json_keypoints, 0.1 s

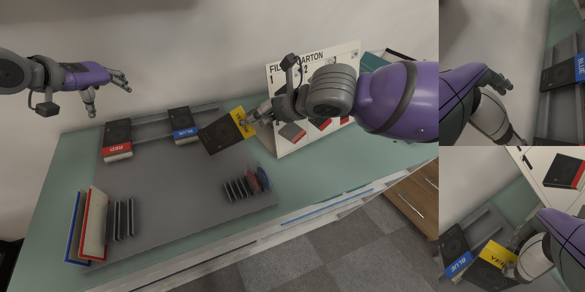R 493 -213 164, 30 71 -63, 65 -64 -41, 8, tips 15 35 124, 23 58 125, 7 59 125, -10 43 56. L 646 125 208, 41 3 -91, -54 81 -21, 96, tips 15 11 123, 24 -104 125, 7 -104 125, -10 -40 66. Base. Head -19 49. Camera 167 -25 488, 62 -21 -76, -32 -95 0
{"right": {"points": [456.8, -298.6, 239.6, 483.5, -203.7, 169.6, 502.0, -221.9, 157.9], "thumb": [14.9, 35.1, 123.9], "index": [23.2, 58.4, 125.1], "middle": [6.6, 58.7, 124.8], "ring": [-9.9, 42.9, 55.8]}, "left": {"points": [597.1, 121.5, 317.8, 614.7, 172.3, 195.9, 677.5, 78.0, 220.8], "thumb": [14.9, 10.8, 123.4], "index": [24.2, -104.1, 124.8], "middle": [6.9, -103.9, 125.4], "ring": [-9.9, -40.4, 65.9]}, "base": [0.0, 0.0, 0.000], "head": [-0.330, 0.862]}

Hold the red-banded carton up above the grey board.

{"right": {"points": [464.6, -318.8, 276.9, 483.2, -231.5, 196.1, 497.8, -243.3, 189.1], "thumb": [17.0, 54.8, 116.8], "index": [21.6, 48.3, 121.4], "middle": [5.8, 49.6, 120.8]}, "left": {"points": [598.4, 135.8, 291.7, 617.8, 189.3, 171.2, 666.9, 85.8, 188.9], "thumb": [15.4, 10.0, 123.6], "middle": [6.8, -103.2, 125.3], "ring": [-9.9, -40.5, 65.5]}, "base": [0.0, -0.1, 0.000]}
